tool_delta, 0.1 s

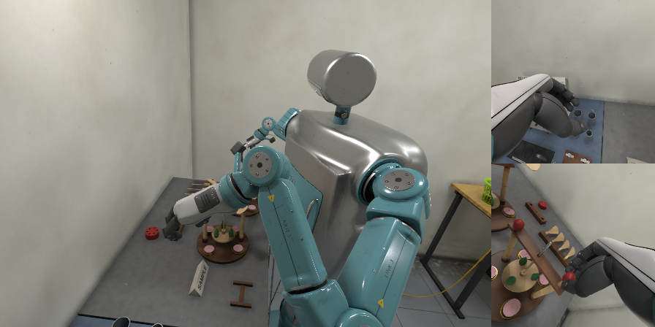R 43 562 1172, 0 100 0, -99 0 -14, 13, tips 15 32 124, 21 60 126, 4 59 126. L -93 356 414, -25 88 40, 85 0 53, 31, tips 15 -23 125, 22 -69 125, 4 -70 125. Base. Camera 784, 3 44 90, 100 -7 0

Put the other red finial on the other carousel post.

R498495501501500500487t500505499i500497499m500499499 L500500500500500500501t500501500i500499500 B500500500
